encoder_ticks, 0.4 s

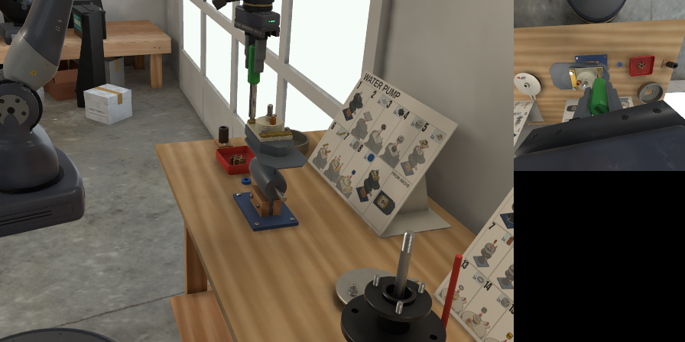R joints 14 33 60 0 88 164, 549 -123 351, -1 0 -100, -3 100 1, 25. Torso joints 501. Base. Camera -101 -1210 700, 47 77 -43, 86 -51 4
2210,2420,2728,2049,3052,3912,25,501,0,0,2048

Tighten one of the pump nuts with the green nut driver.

2210,2420,2725,2048,3053,3319,0,501,0,0,2048
